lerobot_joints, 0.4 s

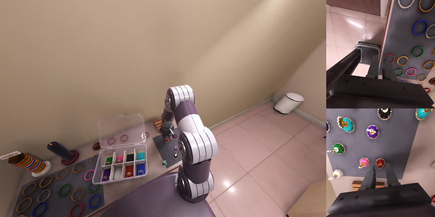R joints 10 20 37 102 0 21 -26, 390 -249 901, 0 0 -100, -26 96 0, 30. L joints 60 2 23 132 0 24 -150, 181 399 990, -1 -1 -100, 100 0 -1, 16. Torso joints 735. Base. Camera 15 -36 1615, 64 -32 -70, -44 -90 0
{"right_j1.pos": 10.5, "right_j2.pos": 19.8, "right_j3.pos": 37.0, "right_j4.pos": 102.4, "right_j5.pos": 0.1, "right_j6.pos": 20.6, "right_j7.pos": -25.9, "right_grip.pos": 32, "left_j1.pos": 60.1, "left_j2.pos": 2.0, "left_j3.pos": 22.5, "left_j4.pos": 131.7, "left_j5.pos": 0.0, "left_j6.pos": 24.3, "left_j7.pos": -150.0, "left_grip.pos": 17, "t1.pos": 735.3, "forward.pos": 0.0, "left.pos": 0.0, "turn_left.pos": 0.0}

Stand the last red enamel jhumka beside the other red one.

{"right_j1.pos": 10.5, "right_j2.pos": 22.0, "right_j3.pos": 38.1, "right_j4.pos": 101.3, "right_j5.pos": 0.1, "right_j6.pos": 18.3, "right_j7.pos": -25.9, "right_grip.pos": 32, "left_j1.pos": 60.1, "left_j2.pos": 2.0, "left_j3.pos": 22.5, "left_j4.pos": 131.7, "left_j5.pos": 0.0, "left_j6.pos": 24.3, "left_j7.pos": -150.0, "left_grip.pos": 17, "t1.pos": 735.4, "forward.pos": 0.0, "left.pos": 0.0, "turn_left.pos": 0.0}
